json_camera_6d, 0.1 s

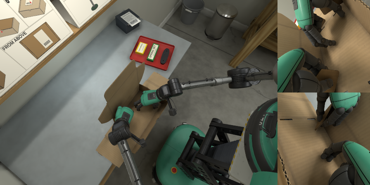R 41 80 849, -5 44 90, -100 2 -7, 69, tips 14 5 124, 24 87 125, 7 90 124, -10 41 60, -21 40 55. L -77 128 794, -34 28 90, -42 81 -41, 0, tips 21 -41 124, 23 -56 126, 6 -48 123, -10 -43 56, -22 -42 50. Base. Camera 814, 5 -43 -90
{"right": {"position": [0.041, 0.080, 0.849], "rotation": [0.051, 0.899, -0.434, -0.998, 0.025, -0.066], "gripper": 0.069, "thumb": [0.014, 0.005, 0.124], "index": [0.024, 0.087, 0.125], "middle": [0.007, 0.090, 0.124], "ring": [-0.010, 0.041, 0.060], "little": [-0.021, 0.040, 0.055]}, "left": {"position": [-0.077, 0.128, 0.794], "rotation": [0.843, 0.514, 0.157, -0.417, 0.811, -0.411], "gripper": 0.000, "thumb": [0.021, -0.041, 0.124], "index": [0.023, -0.056, 0.126], "middle": [0.006, -0.048, 0.123], "ring": [-0.010, -0.043, 0.056], "little": [-0.022, -0.042, 0.050]}, "base": [0.000, 0.000, 0.000]}

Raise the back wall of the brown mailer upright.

{"right": {"position": [0.042, 0.084, 0.861], "rotation": [0.048, 0.899, -0.436, -0.998, 0.030, -0.048], "gripper": 0.066, "thumb": [0.015, 0.007, 0.124], "index": [0.024, 0.088, 0.125], "middle": [0.007, 0.089, 0.125], "ring": [-0.010, 0.041, 0.062], "little": [-0.021, 0.040, 0.056]}, "left": {"position": [-0.080, 0.135, 0.813], "rotation": [0.809, 0.583, 0.069, -0.491, 0.737, -0.464], "gripper": 0.000, "thumb": [0.018, -0.058, 0.117], "index": [0.022, -0.045, 0.122], "middle": [0.006, -0.046, 0.122], "ring": [-0.010, -0.044, 0.056], "little": [-0.022, -0.042, 0.050]}, "base": [0.000, 0.000, -0.001]}
